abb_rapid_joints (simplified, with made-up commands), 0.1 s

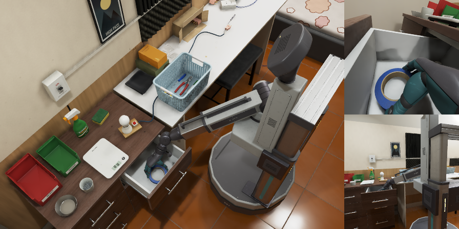R joints -49 69 121 42 -41 -28, 384 572 603, -37 20 -91, 50 87 -1, 93, tips 15 -16 120, 21 103 119, 5 101 123, -12 98 120, -28 96 101. Torso joints 497. Camera -231 1072 2332, 38 -42 -82, -79 -61 -5
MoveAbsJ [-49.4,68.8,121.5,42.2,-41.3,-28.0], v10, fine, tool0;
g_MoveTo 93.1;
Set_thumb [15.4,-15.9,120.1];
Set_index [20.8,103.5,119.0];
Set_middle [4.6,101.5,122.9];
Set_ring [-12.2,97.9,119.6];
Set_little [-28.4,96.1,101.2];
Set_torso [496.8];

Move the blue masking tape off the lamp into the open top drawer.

MoveAbsJ [-49.5,67.9,124.2,42.7,-40.5,-28.8], v150, fine, tool0;
g_MoveTo 87.8;
Set_thumb [12.7,-2.2,121.4];
Set_index [20.5,88.5,122.7];
Set_middle [3.9,92.1,123.7];
Set_ring [-11.4,94.0,120.3];
Set_little [-28.4,96.8,101.1];
